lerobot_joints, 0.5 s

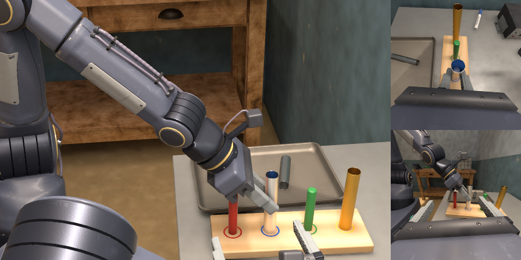R joints 16 36 4 99 59 83 39, 454 -86 145, -8 99 -7, 99 8 10, 110. L joints -72 37 -56 117 -7 7 25, 502 61 89, 66 -6 -75, -10 -100 -1, 21. Torso joints 392. Camera 336 -625 671, 5 85 -53, 100 -8 -3
{"right_j1.pos": 15.7, "right_j2.pos": 35.9, "right_j3.pos": 3.9, "right_j4.pos": 98.9, "right_j5.pos": 59.5, "right_j6.pos": 83.1, "right_j7.pos": 39.3, "right_grip.pos": 100, "left_j1.pos": -72.2, "left_j2.pos": 36.8, "left_j3.pos": -56.3, "left_j4.pos": 117.4, "left_j5.pos": -7.5, "left_j6.pos": 7.5, "left_j7.pos": 24.9, "left_grip.pos": 19, "t1.pos": 391.9}

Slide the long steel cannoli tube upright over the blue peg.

{"right_j1.pos": 15.7, "right_j2.pos": 35.9, "right_j3.pos": 3.9, "right_j4.pos": 98.9, "right_j5.pos": 59.5, "right_j6.pos": 83.1, "right_j7.pos": 39.4, "right_grip.pos": 100, "left_j1.pos": -72.3, "left_j2.pos": 37.0, "left_j3.pos": -56.4, "left_j4.pos": 117.5, "left_j5.pos": -7.4, "left_j6.pos": 7.4, "left_j7.pos": 25.1, "left_grip.pos": 41, "t1.pos": 391.8}
